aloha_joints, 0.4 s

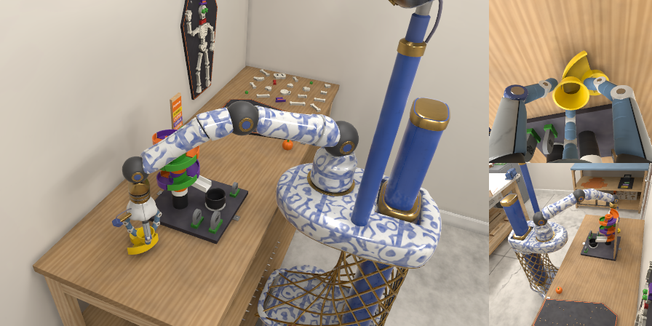R joints -36 66 6 53 -6 62 86, 548 387 69, 0 0 -100, 71 -70 -1, 47, tips 0 -31 146, 27 16 147, -27 16 147. Torso joints 577. Base. Camera -28 1091 999, 28 -75 -59, -93 -38 5
[-0.621, 1.148, 0.108, 0.923, -0.107, 1.078, 1.498, 0.33, 0.000, -0.031, 0.146, 0.027, 0.016, 0.147, -0.027, 0.016, 0.147, 0.577, 0.000, 0.000, 0.000]

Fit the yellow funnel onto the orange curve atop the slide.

[-0.621, 1.129, 0.108, 0.925, -0.105, 1.094, 1.498, 0.20, 0.000, -0.015, 0.140, 0.006, 0.004, 0.137, -0.007, 0.004, 0.137, 0.577, 0.000, 0.000, 0.000]
